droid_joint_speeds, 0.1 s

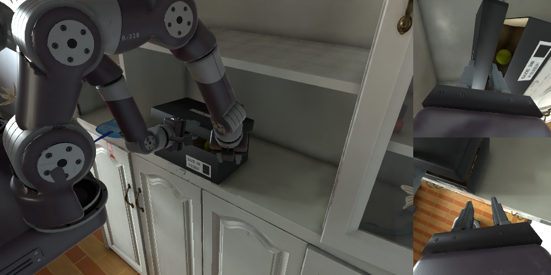R joints 12 18 56 79 85 20 59, 520 -212 157, 46 25 -85, 48 -88 0, 40. L joints -41 37 60 66 45 -62 76, 552 -48 181, 97 0 -26, -26 2 -97, 35. Torso joints 949. Camera -90 -604 644, 68 53 -50, 61 -79 0

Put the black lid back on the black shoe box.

[-0.01, 0.00, -0.03, 0.03, -0.04, -0.01, 0.04, 0.57, -0.03, 0.02, 0.00, -0.01, 0.01, -0.04, -0.03, 0.73, 0.000]
